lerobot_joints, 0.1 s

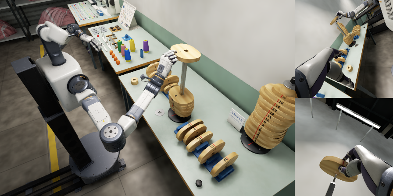R joints 105 101 -103 122 -69 -41 148, 521 -442 509, 100 2 5, -5 2 100, 7, tips 17 31 124, 16 62 125, 7 45 63, -10 43 56, -22 42 51. L joints 7 68 26 130 121 -78 -26, 355 251 334, 12 -32 -94, -32 88 -34, 96, tips 15 12 123, 21 -106 124, 4 -106 125, -13 -107 122, -28 -104 102. Torso joints 594. Base. Camera -110 -998 998, 44 58 -69, 76 -65 -6
{"right_j1.pos": 105.2, "right_j2.pos": 100.8, "right_j3.pos": -103.0, "right_j4.pos": 122.0, "right_j5.pos": -68.8, "right_j6.pos": -40.6, "right_j7.pos": 148.3, "right_grip.pos": 8, "right_thumb_x.pos": 16.7, "right_thumb_y.pos": 31.4, "right_thumb_z.pos": 124.2, "right_index_x.pos": 16.3, "right_index_y.pos": 62.5, "right_index_z.pos": 125.4, "right_middle_x.pos": 6.9, "right_middle_y.pos": 45.2, "right_middle_z.pos": 63.2, "right_ring_x.pos": -10.1, "right_ring_y.pos": 43.2, "right_ring_z.pos": 55.8, "right_little_x.pos": -22.1, "right_little_y.pos": 41.8, "right_little_z.pos": 50.8, "left_j1.pos": 6.7, "left_j2.pos": 68.4, "left_j3.pos": 26.1, "left_j4.pos": 129.6, "left_j5.pos": 121.0, "left_j6.pos": -78.1, "left_j7.pos": -25.6, "left_grip.pos": 100, "left_thumb_x.pos": 15.0, "left_thumb_y.pos": 12.0, "left_thumb_z.pos": 123.1, "left_index_x.pos": 21.1, "left_index_y.pos": -105.7, "left_index_z.pos": 124.2, "left_middle_x.pos": 4.0, "left_middle_y.pos": -106.2, "left_middle_z.pos": 125.3, "left_ring_x.pos": -12.5, "left_ring_y.pos": -106.9, "left_ring_z.pos": 121.5, "left_little_x.pos": -28.1, "left_little_y.pos": -104.4, "left_little_z.pos": 102.2, "t1.pos": 593.6, "forward.pos": 0.0, "left.pos": 0.0, "turn_left.pos": 0.0}

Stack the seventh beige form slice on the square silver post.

{"right_j1.pos": 103.3, "right_j2.pos": 100.2, "right_j3.pos": -105.8, "right_j4.pos": 121.1, "right_j5.pos": -74.6, "right_j6.pos": -45.8, "right_j7.pos": 151.6, "right_grip.pos": 0, "right_thumb_x.pos": 17.2, "right_thumb_y.pos": 52.4, "right_thumb_z.pos": 117.2, "right_index_x.pos": 19.2, "right_index_y.pos": 41.4, "right_index_z.pos": 117.2, "right_middle_x.pos": 6.9, "right_middle_y.pos": 45.2, "right_middle_z.pos": 63.1, "right_ring_x.pos": -10.3, "right_ring_y.pos": 43.4, "right_ring_z.pos": 55.7, "right_little_x.pos": -21.7, "right_little_y.pos": 41.8, "right_little_z.pos": 50.7, "left_j1.pos": 6.6, "left_j2.pos": 68.3, "left_j3.pos": 26.2, "left_j4.pos": 129.6, "left_j5.pos": 121.0, "left_j6.pos": -78.2, "left_j7.pos": -25.6, "left_grip.pos": 100, "left_thumb_x.pos": 15.0, "left_thumb_y.pos": 11.9, "left_thumb_z.pos": 123.1, "left_index_x.pos": 21.1, "left_index_y.pos": -105.6, "left_index_z.pos": 124.2, "left_middle_x.pos": 4.0, "left_middle_y.pos": -106.2, "left_middle_z.pos": 125.3, "left_ring_x.pos": -12.6, "left_ring_y.pos": -106.9, "left_ring_z.pos": 121.5, "left_little_x.pos": -28.2, "left_little_y.pos": -104.4, "left_little_z.pos": 102.2, "t1.pos": 593.7, "forward.pos": 0.1, "left.pos": 0.0, "turn_left.pos": 0.0}
